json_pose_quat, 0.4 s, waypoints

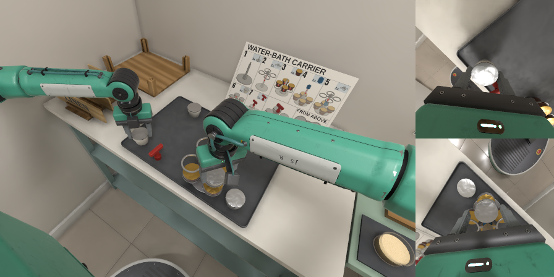R 471 -26 143, 0 0 -100, -78 63 -1, 71. L 490 301 74, 0 0 -100, 69 -73 0, 58. Base. Camera 216 -126 628, 55 30 -77, 54 -84 6
{"right": {"position": [0.471, -0.026, 0.143], "rotation": [0.001, -0.430, 0.903, -0.003], "gripper": 0.071}, "left": {"position": [0.490, 0.301, 0.074], "rotation": [0.002, 0.929, 0.369, 0.000], "gripper": 0.058}, "base": [0.000, 0.000, 0.000]}

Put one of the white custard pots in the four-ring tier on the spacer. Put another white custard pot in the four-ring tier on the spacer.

{"right": {"position": [0.448, -0.083, 0.128], "rotation": [0.000, -0.708, 0.706, 0.001], "gripper": 0.074}, "left": {"position": [0.517, 0.223, 0.144], "rotation": [-0.002, 0.931, 0.366, 0.002], "gripper": 0.054}}
